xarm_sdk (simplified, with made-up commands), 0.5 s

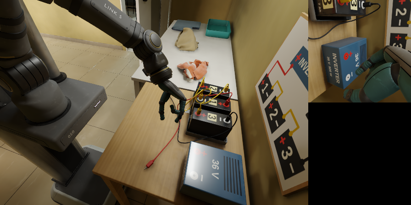R 492 66 197, 1 -60 -80, 95 25 -18, 19, tips 13 17 104, 13 61 105, 5 36 63. Base. Camera 532 -217 545, -22 67 -71, 95 32 2
arm.set_servo_cartesian([492.3, 66.0, 197.2, -167.6, 35.2, 112.1])
arm.set_gripper_position(202)
arm.move_thumb(12.5, 17.1, 104.4)
arm.move_index(13.0, 61.2, 105.2)
arm.move_middle(4.9, 36.4, 62.7)
base.move(0.0, 0.0, 0.0)

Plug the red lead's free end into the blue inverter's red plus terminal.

arm.set_servo_cartesian([478.8, 34.8, 86.7, -176.5, 46.2, 73.7])
arm.set_gripper_position(204)
arm.move_thumb(12.7, 16.9, 104.5)
arm.move_index(12.8, 61.5, 105.2)
arm.move_middle(4.8, 37.1, 62.4)
